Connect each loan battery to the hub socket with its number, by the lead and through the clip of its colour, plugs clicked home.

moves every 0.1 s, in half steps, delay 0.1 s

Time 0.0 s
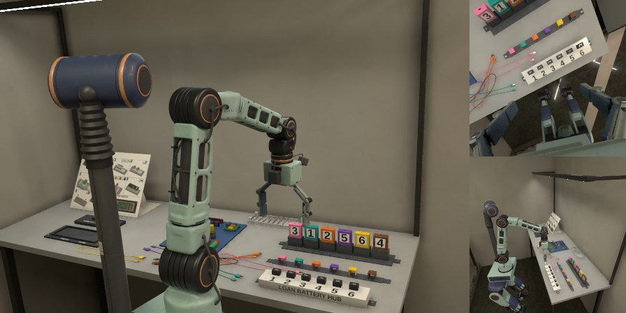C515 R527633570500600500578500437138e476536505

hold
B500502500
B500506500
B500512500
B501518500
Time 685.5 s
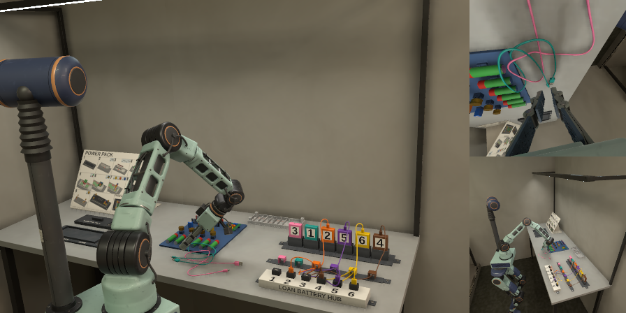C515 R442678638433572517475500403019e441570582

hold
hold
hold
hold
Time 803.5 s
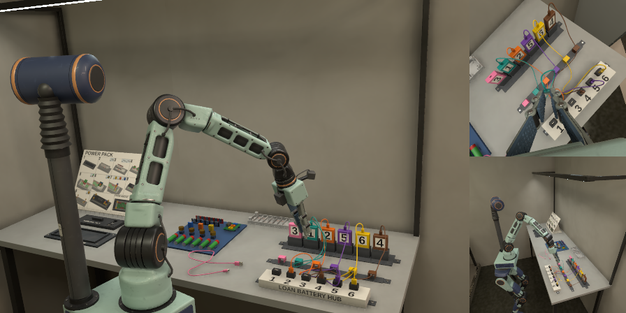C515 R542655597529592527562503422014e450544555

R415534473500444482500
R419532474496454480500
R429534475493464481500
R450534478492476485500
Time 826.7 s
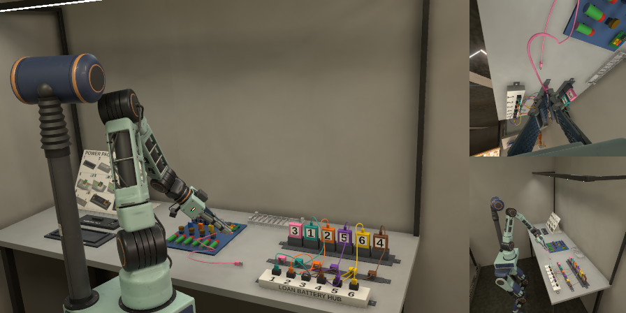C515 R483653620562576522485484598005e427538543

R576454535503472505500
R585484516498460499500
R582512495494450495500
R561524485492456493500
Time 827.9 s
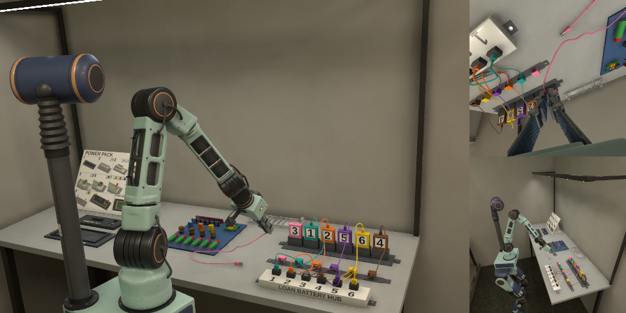C515 R520663615535575556418496557005e450543554

R552560468505482491500
R544546477505494494500
R532534485504500495500
R518520492503502497500
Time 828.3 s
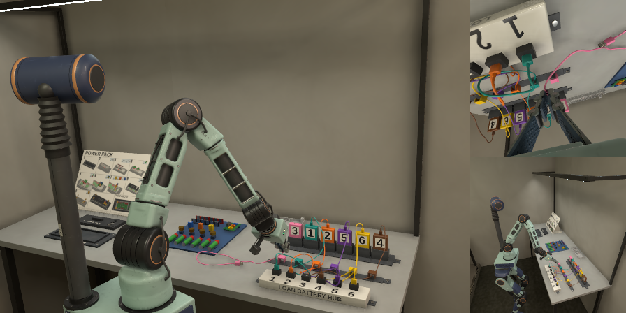C515 R531676609532571563412499547005e462553566

R508508497
hold
hold
R500500500
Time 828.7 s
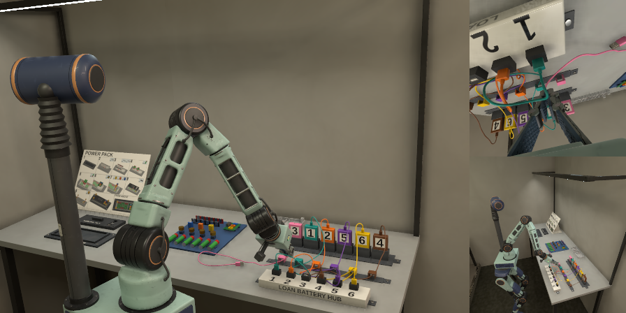C515 R533678608534570563412500547005e463554567

hold
R502502501
R509504511500496500500
R516508522499494502500
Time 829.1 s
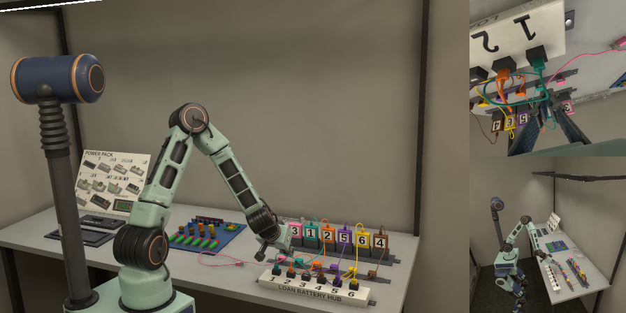C515 R533678608533570563412500547005e464555567

R518512537496490502500
R517510547497486500500
R511508542498486499500
R505508534501488498500
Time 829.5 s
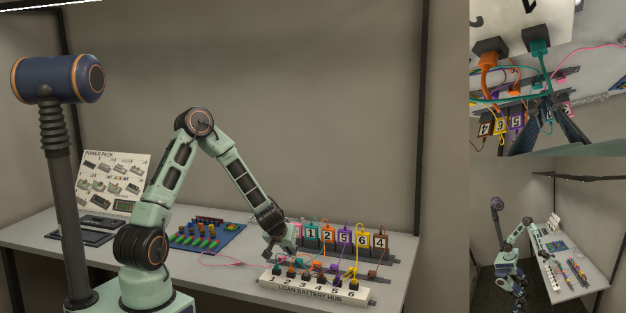C515 R537680617527572564408500539005e468559571

R501516533504492498500
R504526535508494497500
R507532535511490496500
R507530535514486496500
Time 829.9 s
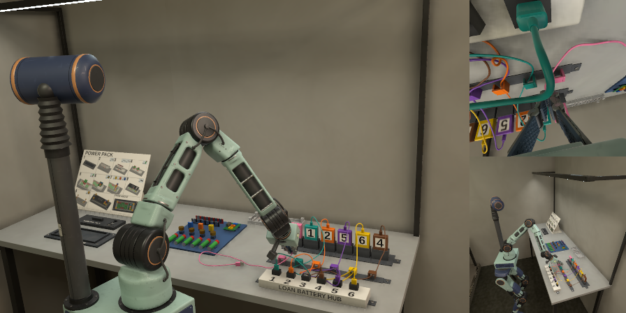C515 R538684624524569569405500532005e472566575

R505522534518480495500
R499514534520476496500
R489506533513474498500
R478502534506474500500
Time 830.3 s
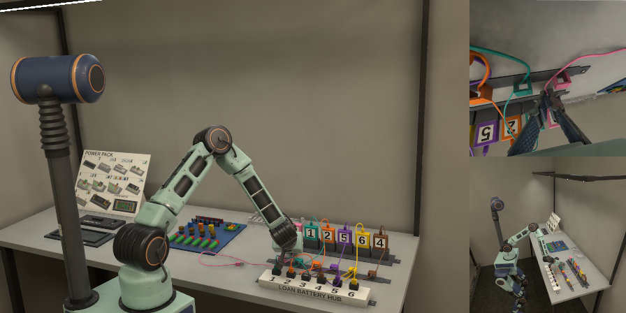C515 R539689632514559580401500517005e480576578

R463500536500476500500
R451500534500480500500
R445500532500488500500
R445500529
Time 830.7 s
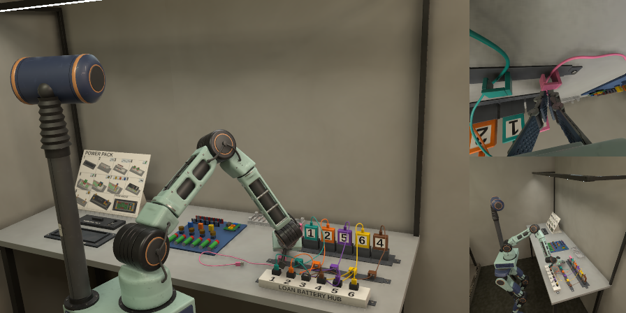C515 R530689640500558581400500500005e479576580

R444500525500502500500
R439500527500506500500
R441498525500512500500
R446500522500514500500
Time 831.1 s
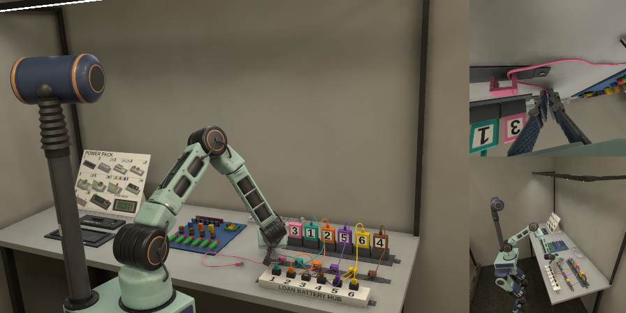C515 R517689646503558581400500503005e470572582

R468500512500510500500
hold
hold
hold
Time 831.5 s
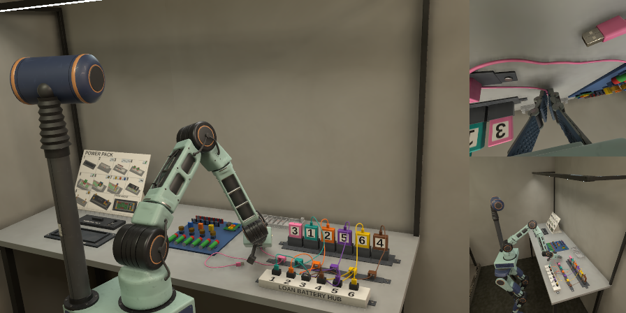C515 R511689648508558581400500509005e466571583

R499500502
hold
R500500500
hold
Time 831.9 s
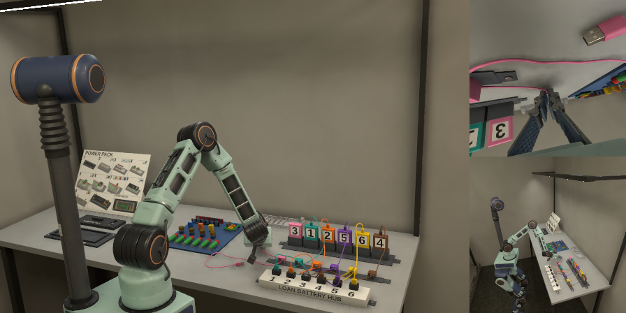C515 R511689648508558581400500509005e466571583

hold
hold
hold
hold
